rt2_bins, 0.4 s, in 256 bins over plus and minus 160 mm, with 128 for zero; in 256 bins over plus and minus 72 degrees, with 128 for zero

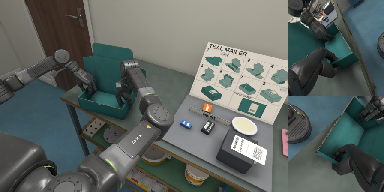R 580 -117 823, -4 -46 -89, 5 89 -46, 12, tips 16 35 122, 24 61 125, 7 63 124, -10 43 56, -22 41 51. L 583 122 843, 3 0 -100, -6 100 0, 4, tips 15 -37 124, 24 -55 124, 6 -56 123, -11 -43 55, -22 -42 51. Base. Camera -12 -376 1441, 73 22 -65, 31 -95 3

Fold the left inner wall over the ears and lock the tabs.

0 128 127 128 128 128 128 255 127 128 129 128 128 128 127 129 129 128 128 128 128 128 128 128 127 128 128 128 128 255 128 128 128 128 128 128 128 128 128 128 128 128 128 128 128 137 38 141
